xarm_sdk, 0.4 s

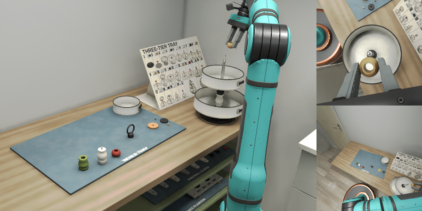R 644 -24 1091, -20 35 -91, 87 50 0, 32. Camera -835 310 1497, 90 -2 -43, 0 -100 4
arm.set_servo_cartesian([644.0, -24.1, 1091.3, -179.9, -24.1, 119.7])
arm.set_gripper_position(246)

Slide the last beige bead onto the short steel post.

arm.set_servo_cartesian([639.0, -13.8, 1084.0, -179.9, -24.1, 119.7])
arm.set_gripper_position(7)
